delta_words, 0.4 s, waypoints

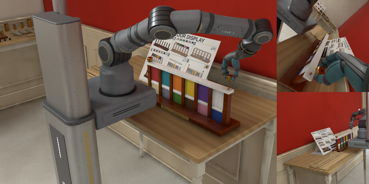R 315 459 1127, -1 100 1, -48 -1 88, 20, tips 14 22 104, 20 55 105, 6 55 105. Base. Camera 1461, -2 41 91, 100 5 0

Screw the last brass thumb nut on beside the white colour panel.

R left 2 up 1 tipaway 0 close 15t501510497i499496499m500495498 B500500500
